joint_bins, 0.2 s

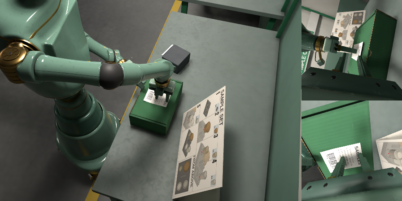R joints 95 2 -130 66 -89 64 142, 511 -39 103, 1 0 -100, 98 -18 1, 41. L joints -11 6 -29 111 22 -17 -102, 409 6 132, 82 -55 -17, -18 4 -98, 34. Torso joints 403. Base. Camera 599 -761 1155, -11 55 -83, 99 17 -2

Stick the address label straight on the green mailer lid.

137 134 128 145 126 128 136 151 120 143 135 150 134 118 137 92 128 128 128 128
